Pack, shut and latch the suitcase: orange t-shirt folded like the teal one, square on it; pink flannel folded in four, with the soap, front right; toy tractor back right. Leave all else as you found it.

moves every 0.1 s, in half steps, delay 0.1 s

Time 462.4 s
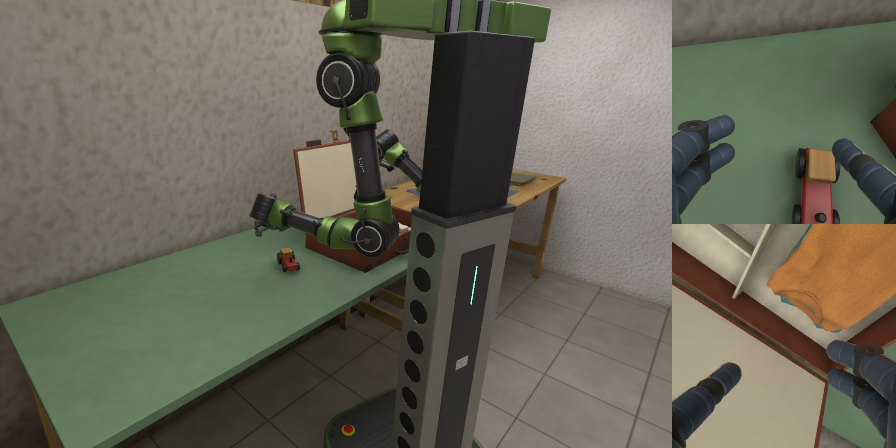C521 R525605629471592525495525403064t500459645i512540646m488540646e604599556 L446628574464561571590501544074t500546646i512455647m488455647e527597489

R441522451495490490500t500501500m500499500 L457498485502488501500
R441524451496490488500 L460498484502488501500
R441524451495488490500 L463498484502488501500
R441526451495488490500 L464496482499490502500
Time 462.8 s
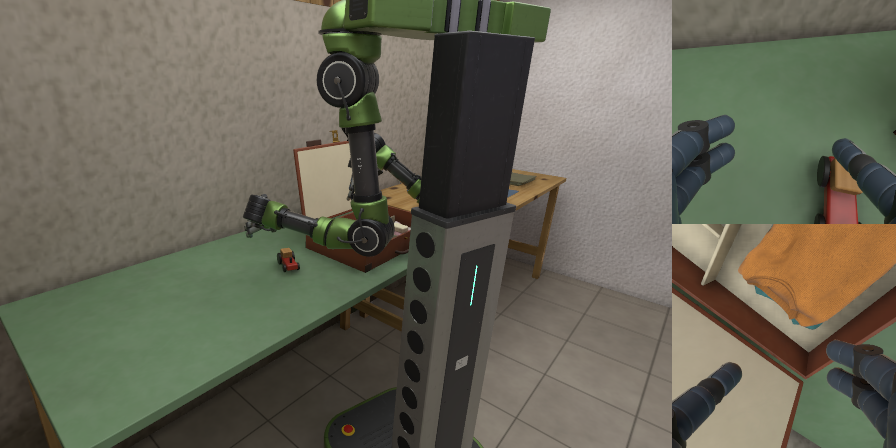C521 R515609620476595521503522403063t500459645i512540646m488540646e599599559 L438628572459560569586501550074t500546646i512455647m488455647e525597491

R441526451493488489500 L467496481499490502500
R442526454495488490500t500504500i500497500m500497500 L469496478500490500500
R442526454495490490500t500501500i500499500m500500501 L472498477500490500500
R444528455495490490500m500499500 L475498477502490501500
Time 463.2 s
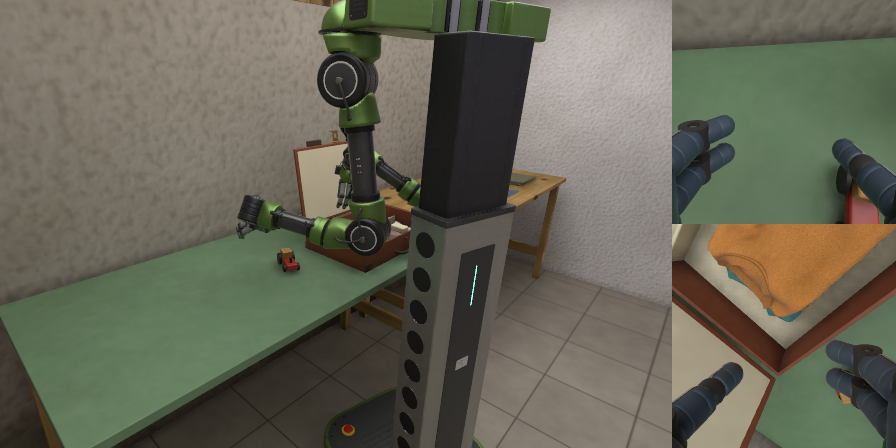C521 R504614612482597517511519402060t500461645i512538646m488538646e592598561 L432628568455561566583501555074t500546646i512455647m488455647e524598493

R442528454495490490500 L477498476501490503500
R442530456494490491500m500499500 L478498474501490503500
R441530458493490493500 L479498473499490502500
R442532461493490493500 L481498474500490500500
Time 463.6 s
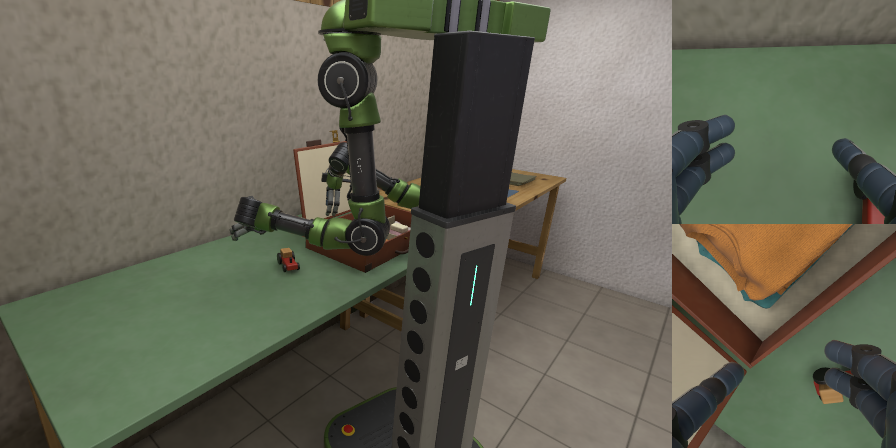C521 R494619604487598513517515403060t500461645i512539646m488538647e583597562 L428628564451560563580502560074t500546646i512455647m488455647e524598494

R439532461494490494500i500499500 L480498475500492500500
R438532463494490494500 L482496477500492500500
R438534463494490494500 L482496477500492500500
R439536466494490494500 L483496475502492501500
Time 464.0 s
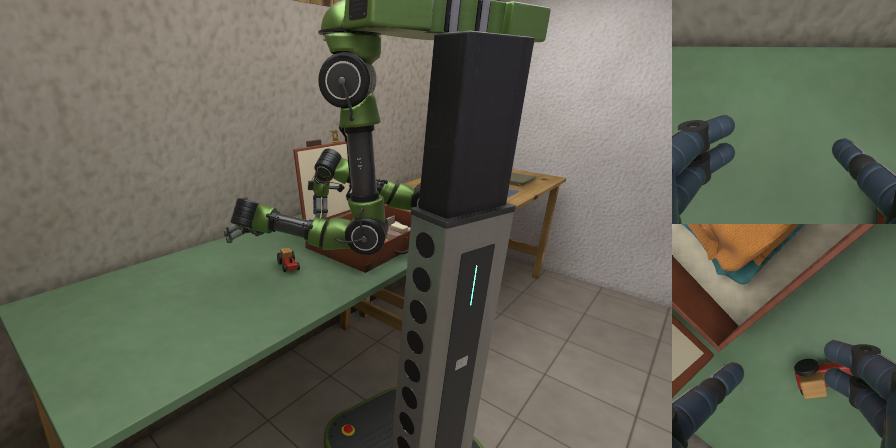C521 R483625598491599508524510403060t500461645i512538646m488538647e575595562 L424628560448560561577501564074t500546646i512455647m488455647e524598495

R438536468494490494500t500501500m500499500 L483498475501492503500
R437538469494490494500 L486498474501492503500
R438538470494490494500 L486498474499492502500
R438540470494490494500 L487498475500492500500
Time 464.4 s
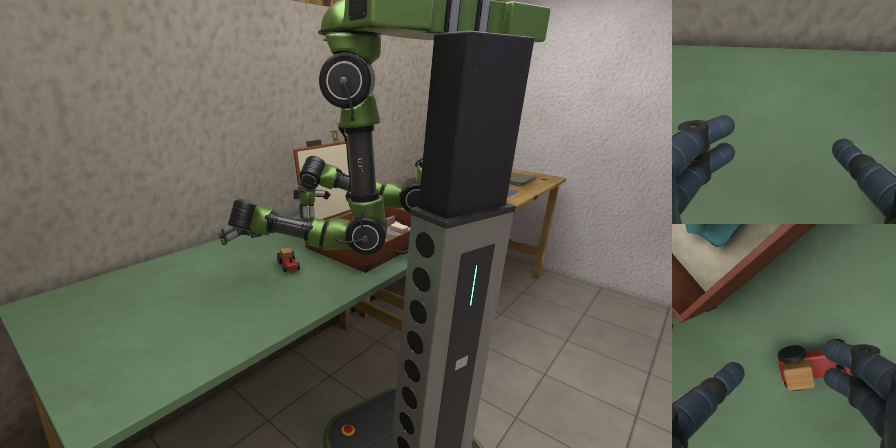C521 R472633592495600505530506405059t500461645i512538646m488538647e565591562 L421628555445559559574502568074t500546646i512455647m488455647e524598496

R437538472494490494500 L487496475500492500500
R442536475494490494500 L491496477500492500500
R450532478496492495500t500501500m500499500 L492498479499492502500
R463524484497494498500i500499500 L496498483
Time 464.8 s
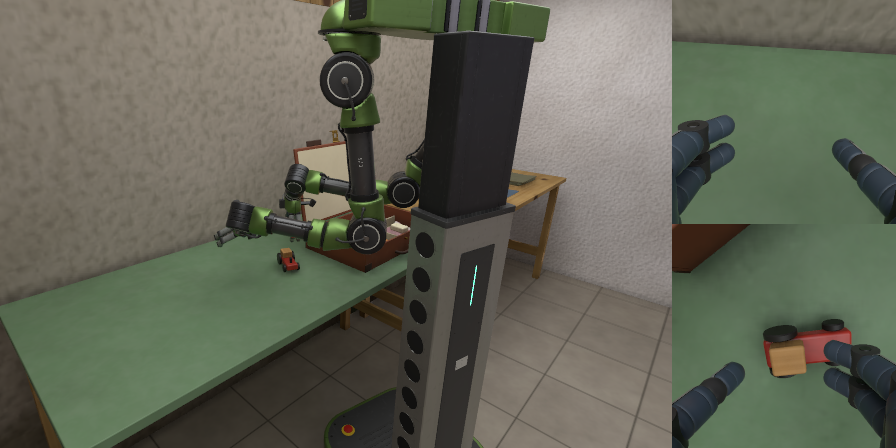C521 R461639588499600501535501406059t500462645i512538646m488537647e554586562 L418628551442559556570502571074t500546646i512455647m488455647e524598496

R476516489498496499500 L499498487
R489508495498498499500 L502498494502498501500
hold
hold
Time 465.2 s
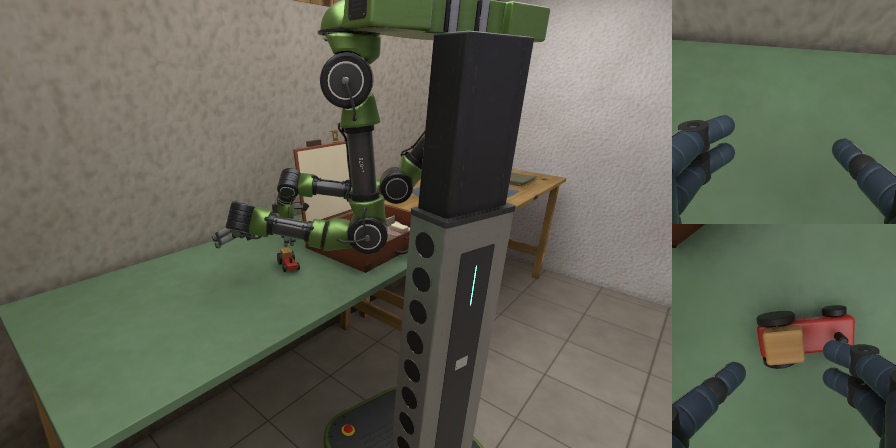C521 R458642586500600500537500407058t500462645i512537647m488537647e550584562 L418628550441559555569502572074t500546646i512455647m488455647e524598497

R503498499
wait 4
L504496500
hold
hold
hold
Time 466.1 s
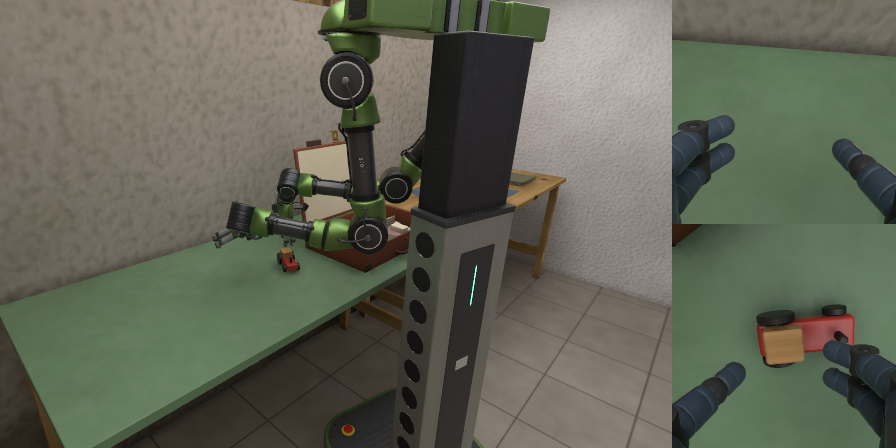C521 R458642586500600500537500407058t500462645i512537647m488537647e550584562 L418627550441559555569502572074t500546646i512455647m488455647e525597497

R503502499
R503508499
R503518499
R503526499
R503536499i500499500
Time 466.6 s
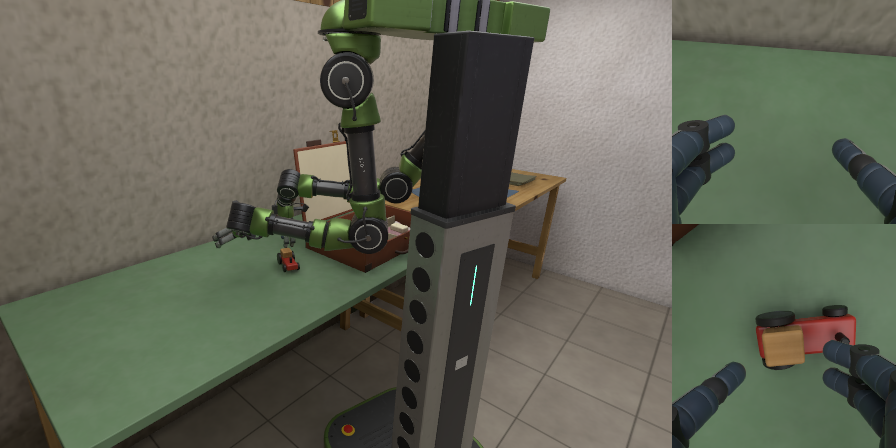C521 R458644586500600500537500407058t500462645i512537647m488537647e550584562 L418627550441559555569502572074t500546646i512455647m488455647e525597497

R503542499500498500500
R504540498t500504500i500497500m500497500
R504536498t500501500i500499500m500499500
R503526499
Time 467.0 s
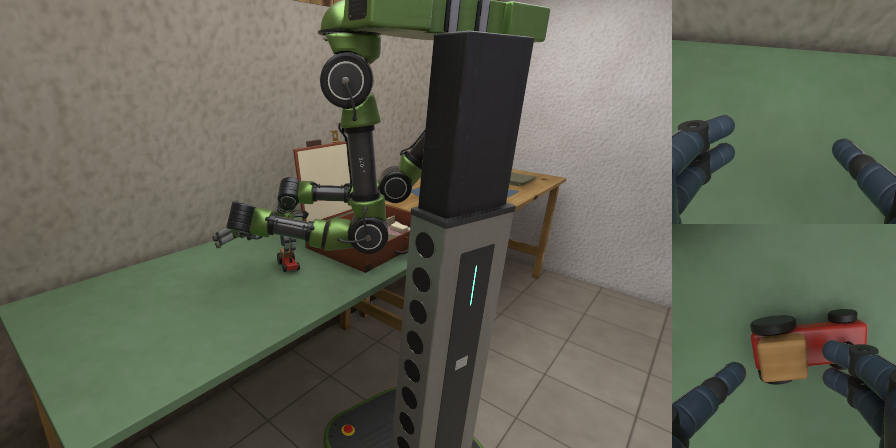C521 R458651586501600500538500407055t500464645i512536647m488536647e550583562 L418627550441559555569502572074t500546646i512455647m488455647e525597497

R503518499
hold
hold
R503500499
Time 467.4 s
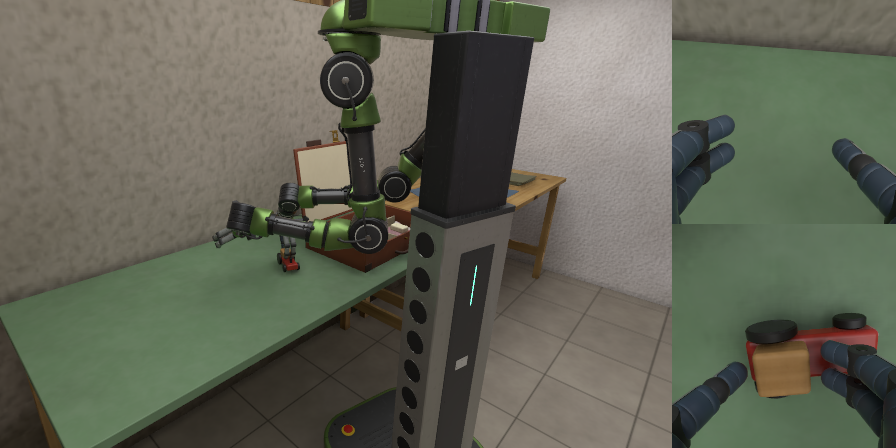C521 R458654586500600500538500407055t500463645i512536647m488536647e549583562 L418627550441559555569502572074t500546646i512455647m488455647e525597497

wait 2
Rt500505500i500495500m500495500
hold
Rt500501500i500499500m500499500
Rt500504499i500496499m500496499
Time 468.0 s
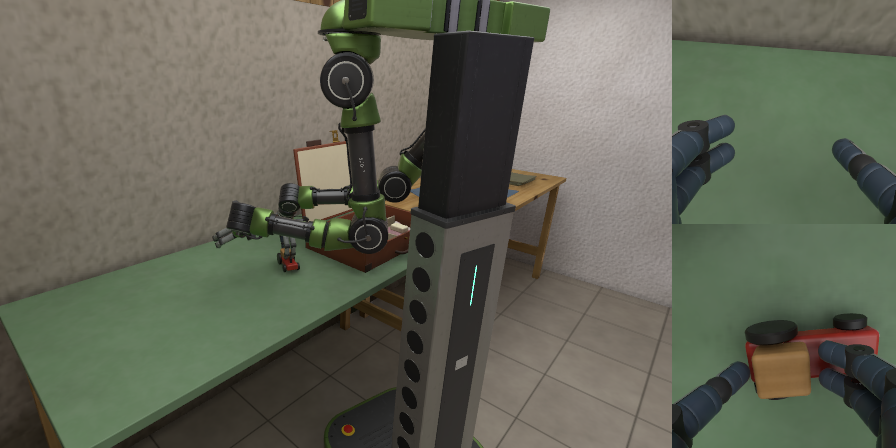C521 R458654586500600500538500407046t500468645i512531646m488531646e549583562 L418627550441559555569502572074t500546646i512455647m488455647e525597497

Rt500501500i500499500m500499500
Rt500506499i500496499m500495499
Rt500502500i500498500m500497500
Rt500504500i500496500m500496500
Rt500501500i500499500m500499500
Rt500506499i500496499m500496499
Rt500511497i500493498m500493498
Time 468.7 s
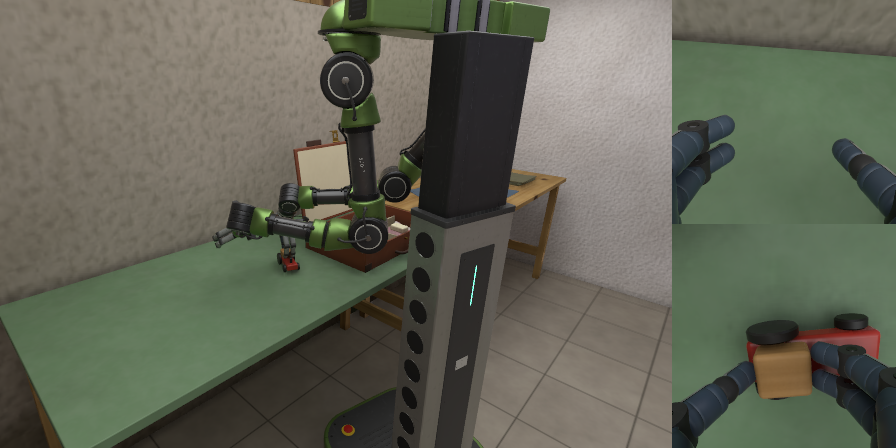C521 R458654586500600500538500407038t500472645i512528646m488527646e549583562 L418627550441559555569502572074t500546646i512455647m488455647e525597497

Rt500512497i500492498m500491498
Rt500512497i500490498m500489498
hold
hold
Rt500512497
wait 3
R503490499
R503482499
